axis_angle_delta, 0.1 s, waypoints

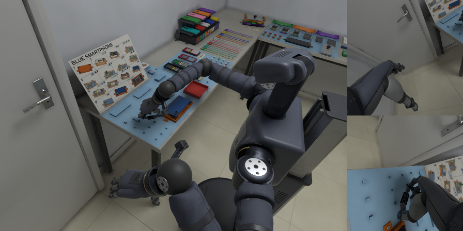R 548 -45 42, -4 -30 -95, 88 44 -18, 20, tips 17 22 107, 17 70 108, 7 44 65, -10 42 58, -22 41 53. L 365 405 219, 0 0 -100, -100 0 0, 96, tips 15 12 123, 21 -106 124, 4 -106 125, -13 -107 122, -28 -104 102. Base. Camera 202 635 800, 23 -68 -69, -93 -37 7

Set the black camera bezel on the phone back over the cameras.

right position: -5.4 -5.1 0.0; rotation: 0.46 0.33 0.82 32.3; gripper: 0.5; thumb: -0.1 0.4 -0.2; index: 0.0 -0.4 -0.2; middle: 0.0 0.0 0.0; ring: 0.0 0.0 0.0; little: 0.1 -0.1 0.2
left position: 0.0 0.0 -0.1; rotation: 0.99 0.07 0.13 0.1
base: 0.0 0.0 0.0
